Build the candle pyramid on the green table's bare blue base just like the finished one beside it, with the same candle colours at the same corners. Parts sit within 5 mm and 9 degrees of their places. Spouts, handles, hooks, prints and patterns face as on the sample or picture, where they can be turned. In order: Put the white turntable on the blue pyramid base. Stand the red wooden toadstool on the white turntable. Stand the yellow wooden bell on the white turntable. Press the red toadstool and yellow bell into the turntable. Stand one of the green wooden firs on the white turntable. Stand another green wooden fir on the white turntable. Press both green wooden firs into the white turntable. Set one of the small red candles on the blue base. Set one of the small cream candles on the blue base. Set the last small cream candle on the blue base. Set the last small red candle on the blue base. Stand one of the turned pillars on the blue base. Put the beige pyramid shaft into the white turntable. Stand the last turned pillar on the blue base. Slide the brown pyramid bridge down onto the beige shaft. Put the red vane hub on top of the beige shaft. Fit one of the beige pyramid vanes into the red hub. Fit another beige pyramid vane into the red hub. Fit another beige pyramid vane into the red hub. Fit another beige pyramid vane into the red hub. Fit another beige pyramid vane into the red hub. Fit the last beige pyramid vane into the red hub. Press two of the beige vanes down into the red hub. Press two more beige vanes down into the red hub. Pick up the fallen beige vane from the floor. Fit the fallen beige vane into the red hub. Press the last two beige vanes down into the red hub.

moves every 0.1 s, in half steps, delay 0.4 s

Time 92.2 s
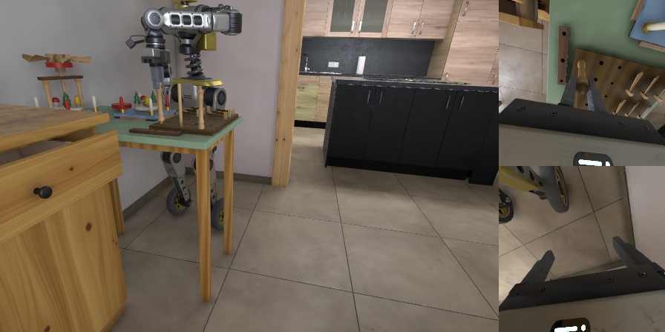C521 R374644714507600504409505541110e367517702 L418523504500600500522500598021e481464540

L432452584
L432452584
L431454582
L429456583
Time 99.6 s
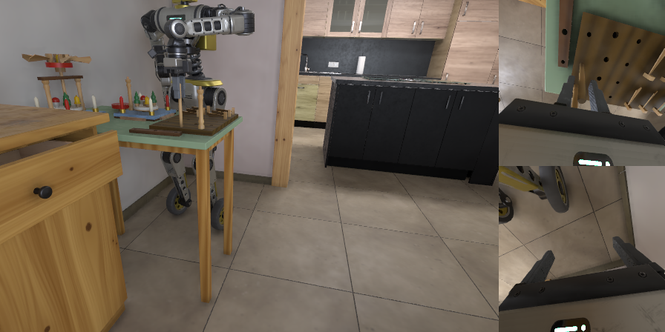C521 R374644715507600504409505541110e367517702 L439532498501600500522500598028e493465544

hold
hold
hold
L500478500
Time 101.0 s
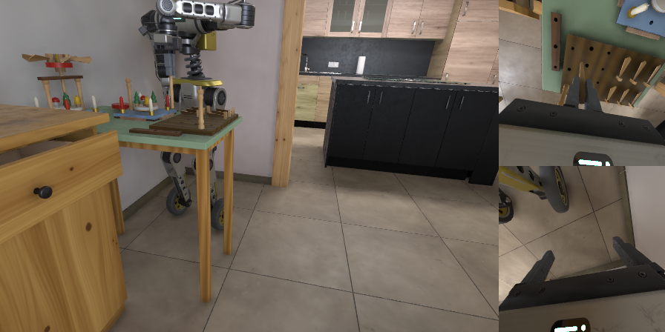C521 R374644714507600504409505541110e367517702 L425512515501600499522500598010e492459543

L427478587
L425482588
L425488588
L425500588500500500500
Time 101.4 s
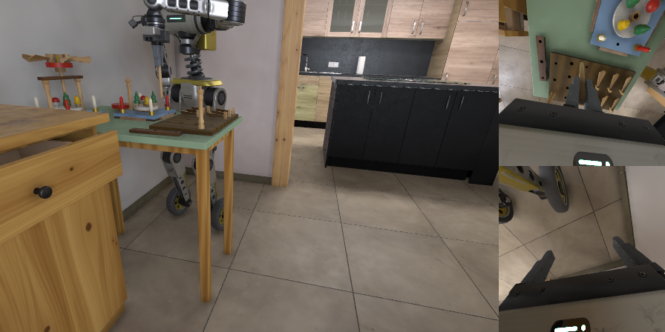C521 R374644715507600504409505541110e367517702 L409506534501600499522500597010e481456539

L427512584
L439532572
L453548554
L475550532
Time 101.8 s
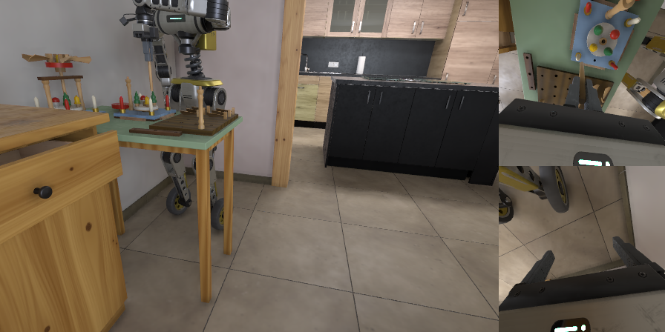C521 R374644714507600504409505541110e367517702 L393503554501600499522500597010e463456538

L491540512500500500500
L499522503
L500508500
hold
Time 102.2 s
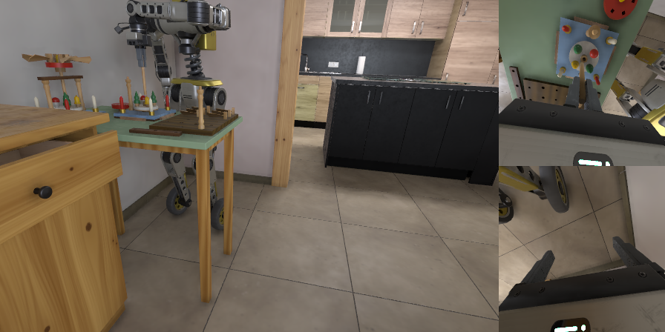C521 R374644714507600504409505541110e367518702 L383512566501600500522500598010e449460539

hold
L499502498501500502500
L499508498
L500512500
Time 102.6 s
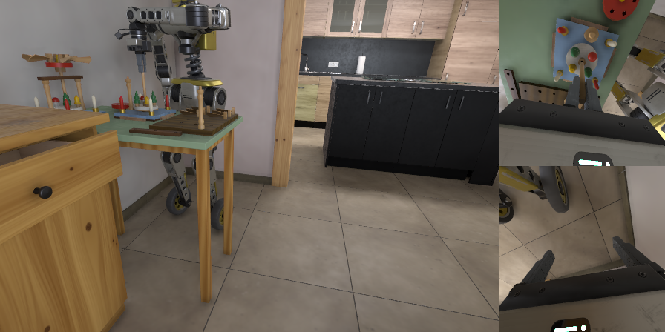C521 R374644714507600504409505541110e367517702 L383515566501600499522500598010e449462540

L502516499
L502522499
L500526500
L500532500
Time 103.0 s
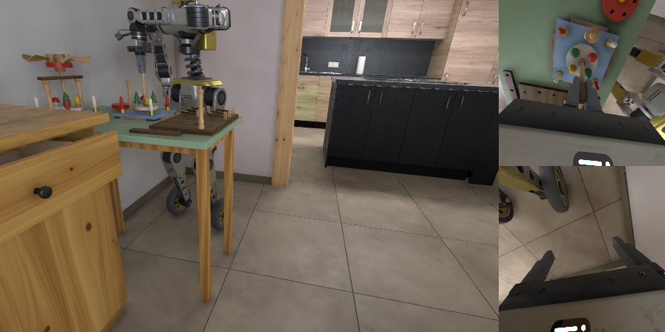C521 R374644714507600504409505541110e367517702 L383517566500600500522500598010e450463540

L500534500
L502534499
L503534501
L503524501
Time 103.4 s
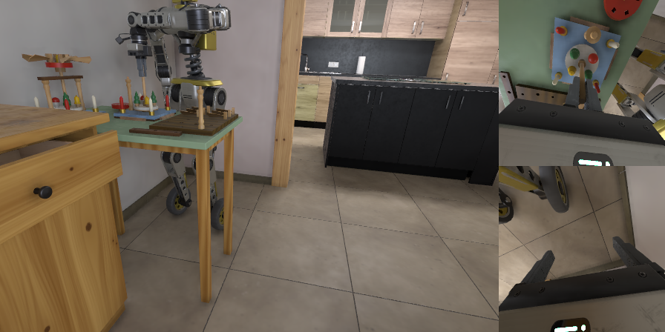C521 R374644715507600504409505541110e367517702 L383521566501600500522500598010e450465540

hold
hold
L500510500
L499502498500500500516
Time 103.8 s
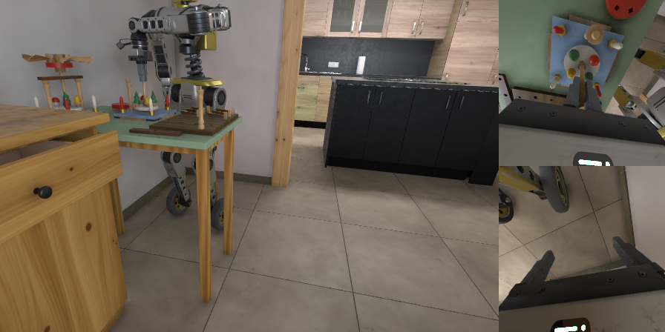C521 R374644714507600504409505541110e367517702 L383525566500600500522500597010e450467540

L499500498
hold
hold
L500496500
L500474500
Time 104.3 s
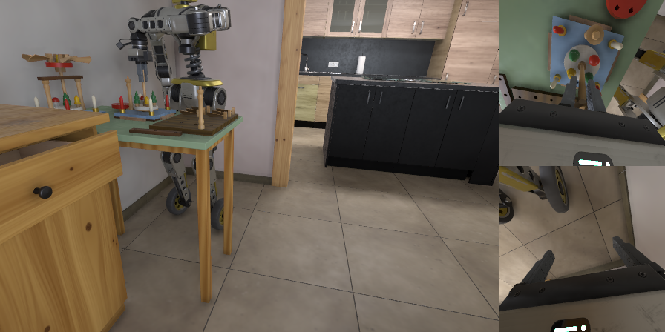C521 R374644714507600504409505541110e367518702 L383525566501600500522500597026e450467540

L500450500
L500434500
L505432497
L524452478
L547478455
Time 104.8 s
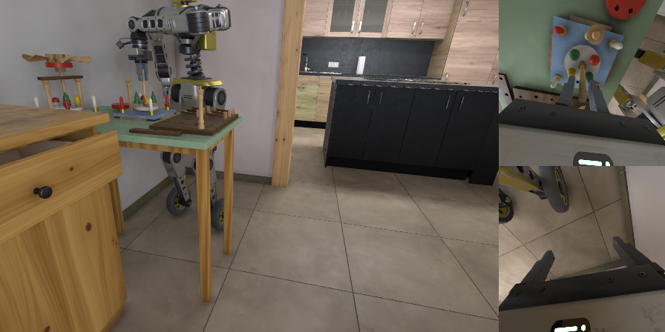C521 R374644715507600504409505541110e367517702 L383521566500600500522500597026e450464540

L570494434
L583504421
L590510417e606494505
L592512416500500500514
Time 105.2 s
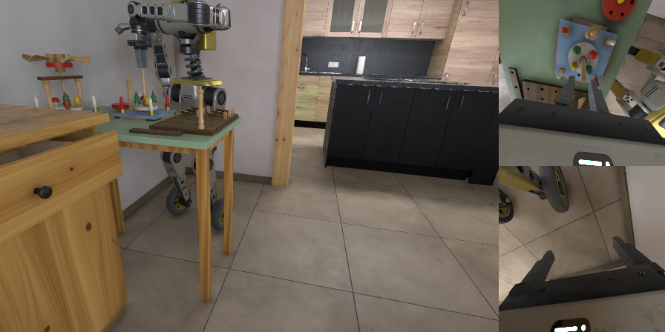C521 R374644715507600504409505541110e367517702 L386509563500600500522500597026e456459538

L590510417
L589512415
L589512415
L589512415
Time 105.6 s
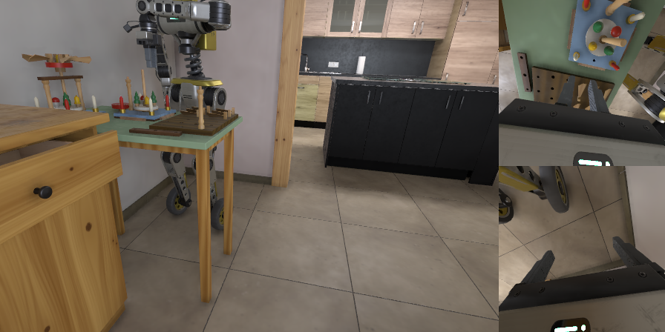C521 R374644714507600504409505541110e367517702 L404510546500600500522500598029e479458539

L589512415
L589514415
L589514415
L588514418
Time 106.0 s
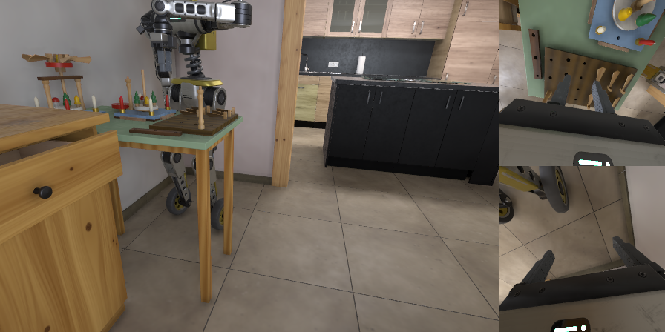C521 R374644714507600504409505541110e367518702 L424512527500600500522500598040e495458544

L584516423
L577516430
L555516448
L533514466
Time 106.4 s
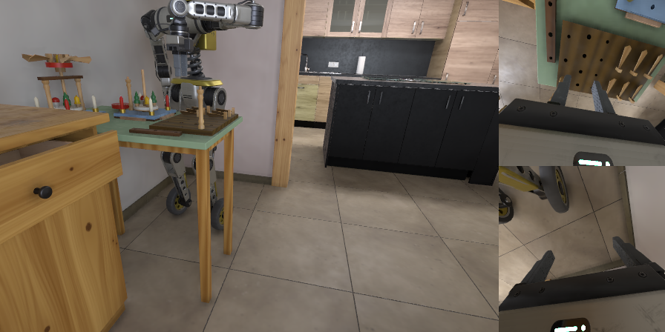C521 R374644714507600504409505541110e367517702 L443515508500600500522500598040e504459549

L516508483
hold
hold
hold
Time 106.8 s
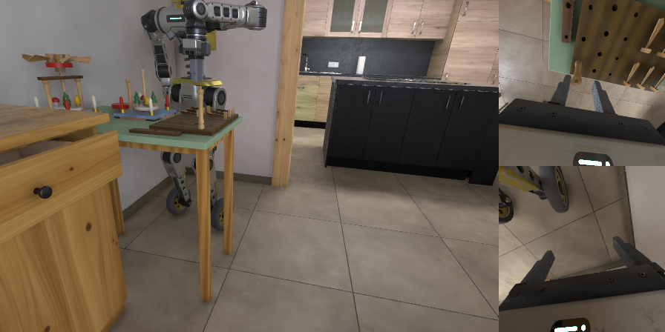C521 R374644714507600504409505541110e367518702 L457519495500600500522500598040e504460549

hold
L498524501
L498546501
L498550501e497508499
L500538500
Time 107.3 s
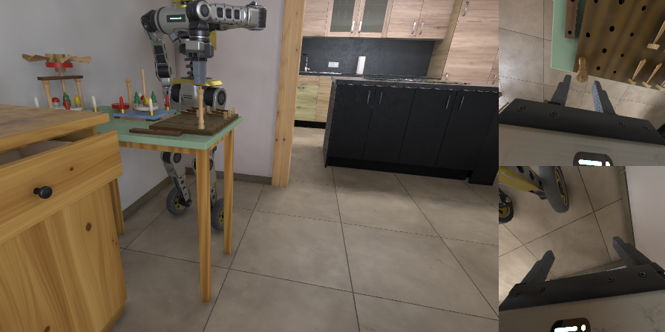C521 R374644714507600504409505541110e367518702 L458519493500600500522500598040e504460549

L500520500
hold
hold
L500500500500500500460
